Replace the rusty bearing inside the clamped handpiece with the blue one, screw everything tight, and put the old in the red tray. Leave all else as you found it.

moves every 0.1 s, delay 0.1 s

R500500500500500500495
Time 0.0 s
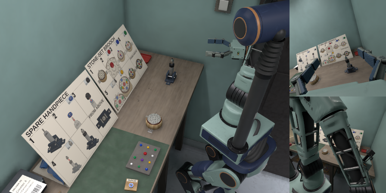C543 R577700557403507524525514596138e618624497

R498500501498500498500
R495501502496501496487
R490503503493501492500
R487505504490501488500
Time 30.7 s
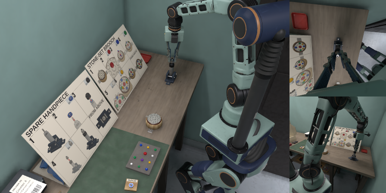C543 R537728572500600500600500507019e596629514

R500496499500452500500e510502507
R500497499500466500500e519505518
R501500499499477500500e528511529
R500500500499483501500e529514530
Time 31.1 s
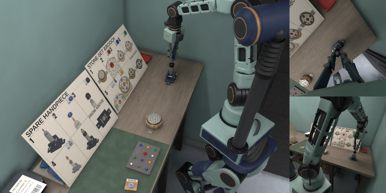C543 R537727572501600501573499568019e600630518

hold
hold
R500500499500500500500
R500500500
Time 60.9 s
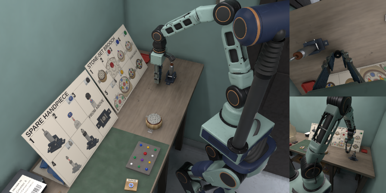C543 R518752558500600500456500410027e582634521

R500514500500515500500
R501509500500506500500
R500508500500502500500
hold
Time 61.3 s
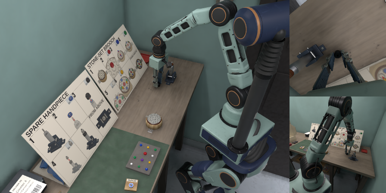C543 R518758557500600500438500421027e579636522

R500501500500500500515
hold
hold
hold
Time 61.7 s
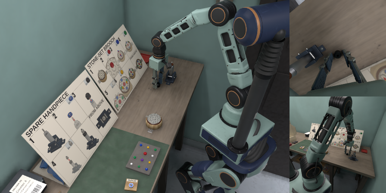C543 R518759557500600500438500421043e578637523

hold
hold
R500493500500508502500
R500484500500517505500
R500474500499527508500
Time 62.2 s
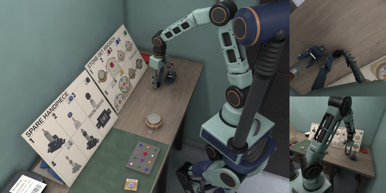C543 R517757558498600500432498427043e579636522

R499467500498536510497
R499461501495543512500
R500458501492546513500
R501459502490546514500
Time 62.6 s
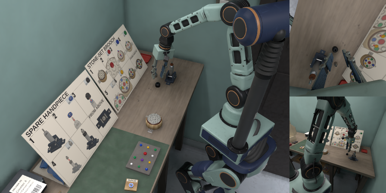C543 R517742558482598501405483475040e587629511

R503462503488546514500
R508469506485545515500
R513477509483544516497
R518485513480542517500
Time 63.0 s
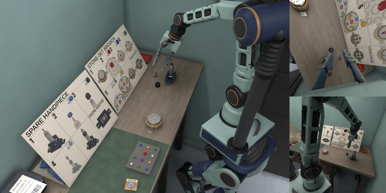C543 R520727559461592502418464545040e597625499

R522491515478540518496
R526497519477538518500
R527502519476534518500
R526504518477529517500
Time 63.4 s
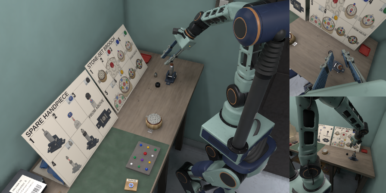C543 R529724566439579503469473591035e602624494

R522504515479524514500
R516502511484517510500
R511502507490510506500
R505501504495505503500
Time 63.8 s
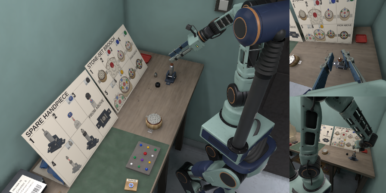C543 R538725572426567504503497600035e603624500

hold
hold
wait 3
R500501499
hold
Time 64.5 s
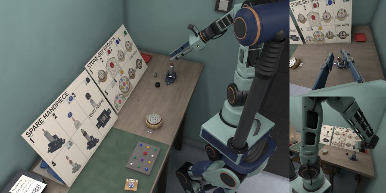C543 R539725573425566505506500600035e603625502

hold
hold
R499506500
R499511499
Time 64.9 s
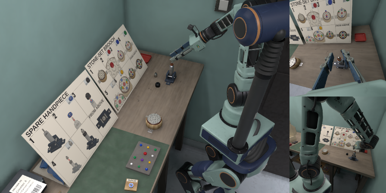C543 R539725572425566505506500600035e603625502

R499514499
R499514499
R499514499
R499511499
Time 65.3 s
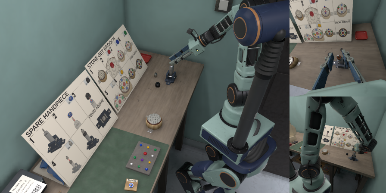C543 R538732572425566504506500600035e603626505

hold
hold
hold
R500500500500500500476
hold
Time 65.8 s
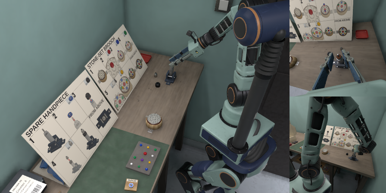C543 R538733572425566505506500600035e602626507

hold
hold
hold
hold
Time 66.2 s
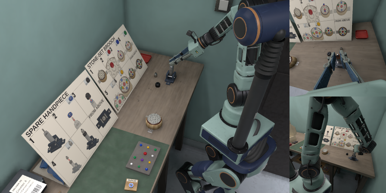C543 R538733572425566505506500600018e602626507

hold
hold
R500492500
R500483500
R499476501
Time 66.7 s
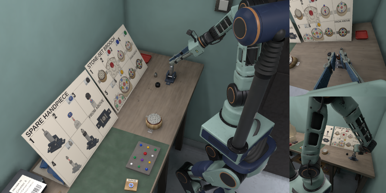C543 R538731572425566504506500600017e603626507

R495474506500501500500
R484482520500504500500
R473493535500506500500
R466500543500508500500
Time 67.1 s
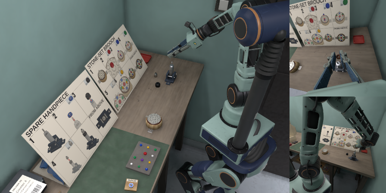C543 R534723577426567507510501600017e603625502

R465500545501509500500e491509529
R466499544501509500500
R467499545501509500500
R466500544501509501500
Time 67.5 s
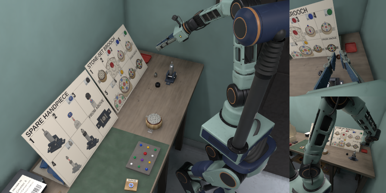C543 R519723597428568515521501598017e598629516

R465501544501509501500
R467508543501509501500
R470519539501509501500
R480535526502507501500
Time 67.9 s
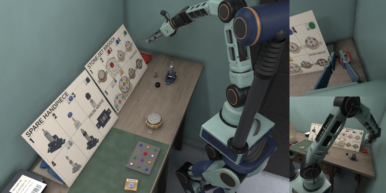C543 R504725615430567523532501595017e590636528

R491546514502505501500
R498550506501503501500
R501547501500502500500
R502534499
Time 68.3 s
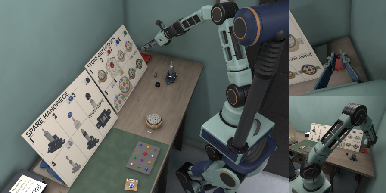C543 R500744621431566528538500592017e586645540

R501522499500501500500
R501511500
hold
hold
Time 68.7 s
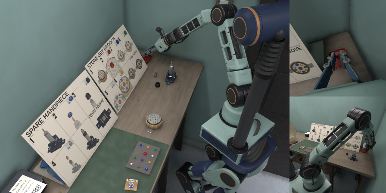C543 R500752621431566529539500592017e587650545

hold
hold
R500505499
R500511499
R499512500
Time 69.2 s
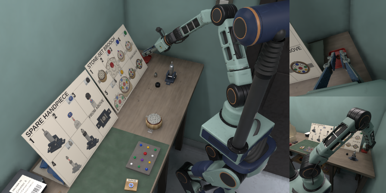C543 R500753620431566529539500592017e587650546

R500509500
R500507500
R500506500500500500511
R500504500
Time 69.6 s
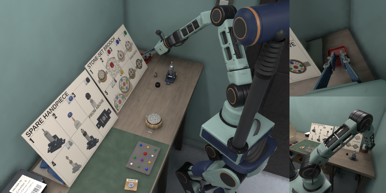C543 R500757620431566529539500592017e588653548

hold
hold
hold
hold
R500490500501499499500
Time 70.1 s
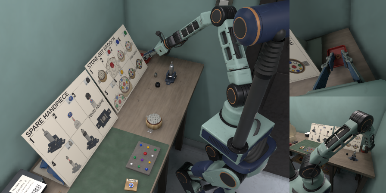C543 R500758620431566529539500592029e588653549

R500478500501498498500
R500464500502496498500
R500456500502495497500
R500450499502494496500
